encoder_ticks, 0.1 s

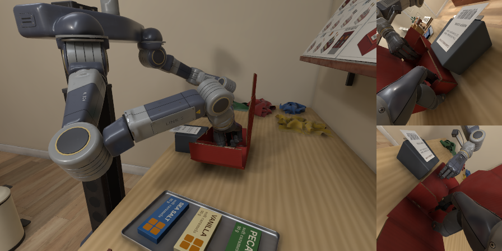R joints 52 59 -77 96 83 -73 -58, 474 -124 69, 21 0 -98, 0 100 0, 25, tips 16 26 124, 24 66 125, 6 66 125, -10 41 71, -22 40 58. L joints 55 67 -96 98 92 -57 -61, 438 105 25, 19 -2 -98, 8 100 -1, 6, tips 15 -33 124, 22 -53 124, 6 -54 122, -11 -47 61, -22 -42 49. Torso joints 531. Base. Camera 525 -715 378, -27 90 -34, 96 28 -1
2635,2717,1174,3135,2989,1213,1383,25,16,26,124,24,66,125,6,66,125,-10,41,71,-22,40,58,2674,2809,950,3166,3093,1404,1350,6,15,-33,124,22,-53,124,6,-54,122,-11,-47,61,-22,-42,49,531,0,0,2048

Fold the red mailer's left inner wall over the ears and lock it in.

2594,2759,1197,3148,3017,1187,1504,25,15,26,124,24,67,125,6,66,125,-10,40,71,-22,40,58,2679,2790,945,3147,3107,1404,1329,0,17,-49,118,22,-52,123,5,-53,122,-11,-46,61,-22,-42,51,530,0,0,2048
